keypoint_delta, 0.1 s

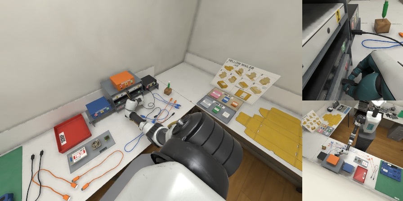R -131 695 630, -35 77 53, 83 -1 56, 3, tips 17 34 124, 16 59 126, 7 45 63, -10 43 56, -22 42 51. Base. Head -50 48. Camera 748, 0 75 67, 100 0 0

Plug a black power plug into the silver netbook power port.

R501498499492500495508500506t500491500i499509500m500499503r500499502l500499502 E501500
